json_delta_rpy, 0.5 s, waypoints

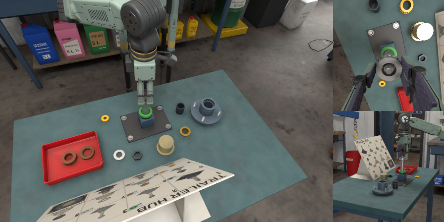R 703 -64 176, 0 0 -100, 100 -3 0, 44. Base. Camera 1107 -88 642, -57 14 -81, 15 99 7

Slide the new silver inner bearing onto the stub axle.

{"arm": {"position": {"x": 0.2, "y": 0.0, "z": -11.6}, "grip": 0.29}, "base": {"forward": -0.2, "left": 0.1, "turn_left": 0.0}}
